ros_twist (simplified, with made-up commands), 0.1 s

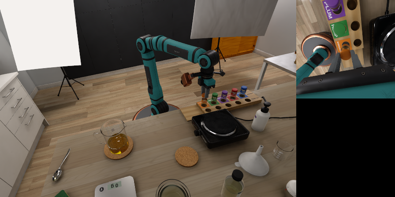R 485 168 1016, 0 0 -100, 100 -6 0, 31. Base. Camera 1166 -327 1603, -79 17 -59, 28 95 -12

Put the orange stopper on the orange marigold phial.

twist: {linear: {x: 0.002, y: 0.007, z: -0.055}, angular: {x: 0.00, y: 0.00, z: 0.00}}
gripper: {position: 0.000}
cmd_vel: {linear: {x: 0.000, y: 0.000}, angular: {z: 0.00}}
